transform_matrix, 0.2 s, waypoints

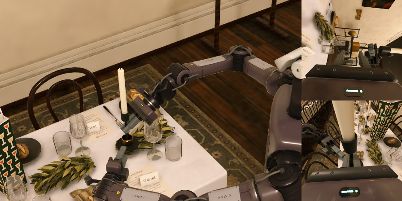R 655 -75 325, 62 61 -50, 70 -71 0, 8. L 650 -18 247, -2 -100 0, 0 0 100, 44. Camera 167 1228 1540, 22 -75 -62, -97 -24 -5
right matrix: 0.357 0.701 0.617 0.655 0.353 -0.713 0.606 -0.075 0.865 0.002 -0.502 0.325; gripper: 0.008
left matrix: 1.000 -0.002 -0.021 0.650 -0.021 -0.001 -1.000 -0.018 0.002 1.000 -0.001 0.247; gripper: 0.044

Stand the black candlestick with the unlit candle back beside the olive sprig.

right matrix: 0.383 0.630 0.676 0.673 0.321 -0.777 0.542 -0.094 0.866 0.009 -0.500 0.320; gripper: 0.000
left matrix: 1.000 -0.002 -0.021 0.650 -0.021 -0.002 -1.000 0.016 0.002 1.000 -0.002 0.248; gripper: 0.052
